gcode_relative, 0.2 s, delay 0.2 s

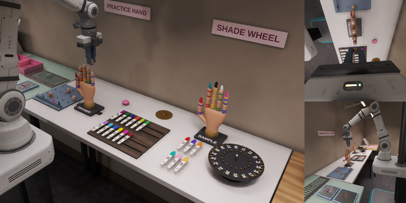R 505 31 1072, 0 0 -100, 100 1 0, 16. Base. Camera -357 -896 1558, 72 49 -49, 58 -82 4

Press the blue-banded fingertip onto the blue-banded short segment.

G91 G1 X-0.1 Y-0.4 Z-11.7 A0.0 B0.0 C0.0 S0.0
